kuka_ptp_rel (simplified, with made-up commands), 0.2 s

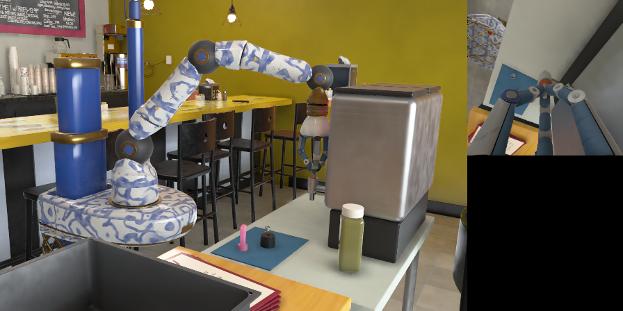R joints -23 32 -2 73 1 75 25, 553 198 919, 0 0 -100, 100 -7 0, 2, tips 0 -9 146, 8 4 146, -7 4 146. Torso joints 394. Base. Camera 962 -1025 1215, -47 86 -21, 87 49 2

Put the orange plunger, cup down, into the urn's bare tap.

PTP_REL {A1 0.01, A2 -0.02, A3 0.00, A4 -0.12, A5 0.00, A6 0.14, A7 0.00}
GRIP(0.0)
SET_thumb({thumb_x 0.0, thumb_y -12.6, thumb_z 7.4})
SET_index({index_x 15.3, index_y 8.8, index_z 10.0})
SET_middle({middle_x -16.2, middle_y 9.4, middle_z 10.9})
